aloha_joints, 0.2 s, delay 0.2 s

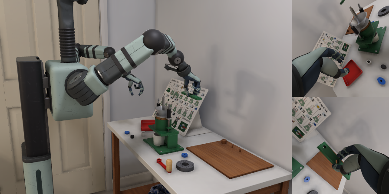R joints 129 22 60 90 60 -2 -23, 591 -116 300, -1 1 -100, 100 2 -1, 21, tips 13 23 104, 19 56 105, 6 56 105, -8 35 47. L joints 140 69 50 127 51 2 -58, 453 242 240, 3 -3 -100, -89 44 -4, 28, tips 13 -19 104, 20 -60 105, 5 -60 106, -8 -34 56. Torso joints 709. Base. Camera -132 -1227 609, 39 89 -24, 92 -40 0
[2.435, 1.203, 0.871, 2.223, 0.890, 0.036, -1.018, 0.35, 0.013, -0.019, 0.104, 0.020, -0.060, 0.105, 0.005, -0.060, 0.106, -0.008, -0.034, 0.056, 2.247, 0.385, 1.050, 1.563, 1.046, -0.041, -0.398, 0.26, 0.013, 0.023, 0.104, 0.019, 0.056, 0.105, 0.006, 0.056, 0.105, -0.008, 0.035, 0.047, 0.709, 0.000, 0.000, 0.000]

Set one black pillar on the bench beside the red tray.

[2.440, 0.788, 0.964, 2.134, 0.952, 0.058, -0.498, 0.37, 0.013, -0.018, 0.104, 0.020, -0.061, 0.105, 0.005, -0.060, 0.105, -0.008, -0.034, 0.056, 2.149, 0.488, 0.937, 1.436, 0.890, -0.033, -0.601, 0.08, 0.015, 0.040, 0.099, 0.019, 0.049, 0.102, 0.005, 0.046, 0.101, -0.008, 0.036, 0.046, 0.709, 0.000, 0.000, 0.000]
